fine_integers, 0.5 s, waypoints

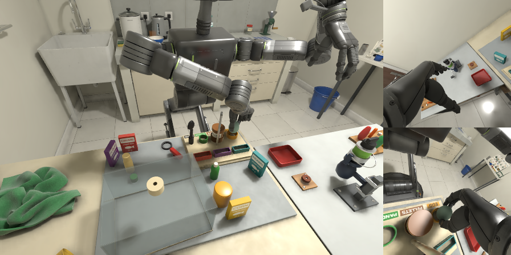R 392 26 87, 0 0 -100, -67 74 0, 35, tips 15 21 124, 24 72 125, 7 71 125, -10 42 56, -22 42 51. L 465 275 326, 0 0 -100, -100 0 0, 96, tips 15 12 123, 21 -106 124, 4 -106 125, -13 -107 122, -28 -104 102. Base. Camera 886 -328 550, -73 25 -64, 31 95 2
39163,2626,8725,11220,-29337,-28,3530,1532,2118,12439,2372,7173,12531,662,7123,12517,-984,4190,5620,-2161,4224,5119,46529,27465,32613,22211,-22195,34,9600,1509,1201,12308,2108,-10566,12424,399,-10619,12530,-1253,-10691,12154,-2812,-10437,10222,0,0,0

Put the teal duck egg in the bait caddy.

39045,2576,7955,11192,-29272,-232,2029,1620,3289,12237,2357,6704,12440,648,6548,12335,-1033,4136,5675,-2122,4231,5130,46506,27465,32625,22217,-22201,24,9600,1509,1201,12308,2108,-10566,12423,399,-10619,12530,-1253,-10691,12154,-2812,-10437,10222,2,2,1
